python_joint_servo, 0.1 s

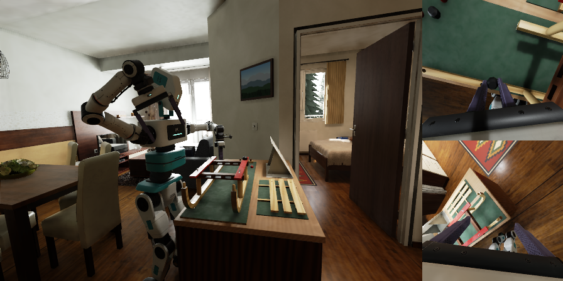R joints -5 115 32 80 -49 101 -129, 408 -435 445, 26 32 -91, -60 -69 -42, 128. L joints 84 79 -86 132 -93 89 -94, 325 312 122, 0 0 -100, 54 -84 0, 30. Torso joints 389. Base. Camera 900 -1072 504, -42 90 -14, 91 42 -5
right.servo_j([-0.088, 2.001, 0.565, 1.397, -0.863, 1.755, -2.252])
right.gripper.move(0.128)
left.servo_j([1.458, 1.374, -1.499, 2.308, -1.616, 1.555, -1.643])
left.gripper.move(0.030)
torso.move(0.389)
base.move(0.000, 0.000, 0.000)

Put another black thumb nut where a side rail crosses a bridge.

left.servo_j([1.576, 1.319, -1.439, 2.321, -1.473, 1.671, -1.571])
left.gripper.move(0.000)
